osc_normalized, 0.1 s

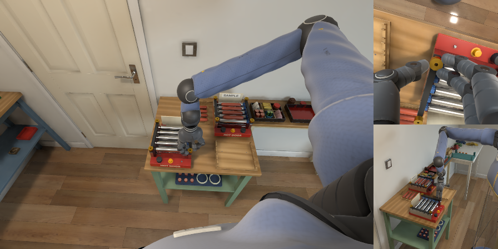R 547 -193 122, 1 -1 -100, 19 98 -1, 17, tips 0 -24 176, 15 20 178, -15 12 178. Base. Head -19 51. Camera 129 -32 873, 59 -20 -78, -33 -94 0

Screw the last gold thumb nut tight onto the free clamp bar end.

[0.003, 0.006, 0.001, 0.000, 0.011, 0.296, 0.80, 0.000, 0.011, 0.001, 0.000, 0.000, 0.000, 0.000, 0.000, 0.000, 0.000, 0.000, 0.000, 0.000, 0.000]
